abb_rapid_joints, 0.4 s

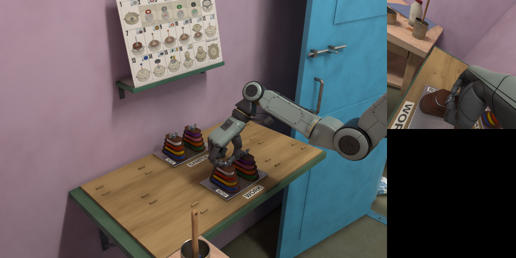R joints -21 24 80 34 -90 -65, 559 317 102, -1 0 -100, -1 100 0, 8, tips 21 36 129, 24 73 131, 8 53 89, -13 49 80. Torso joints 778. Base. Camera -330 842 777, 81 -37 -46, -43 -90 -2
MoveAbsJ [-21.2,23.6,80.5,34.4,-89.7,-65.0], vmax, fine, tool0;
g_MoveTo 8.0;
Set_thumb [20.6,35.9,128.5];
Set_index [23.8,73.1,130.5];
Set_middle [8.3,52.8,89.0];
Set_ring [-13.5,48.5,79.9];
Set_torso [778.2];
Set_base [0.0,0.0,0.0];

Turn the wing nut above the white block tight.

MoveAbsJ [-25.4,14.4,94.4,18.5,-76.8,-30.1], vmax, fine, tool0;
g_MoveTo 0.0;
Set_thumb [22.9,39.7,127.3];
Set_index [25.2,68.4,129.4];
Set_middle [8.3,52.7,82.4];
Set_ring [-13.5,48.6,75.0];
Set_base [0.1,0.0,0.0];
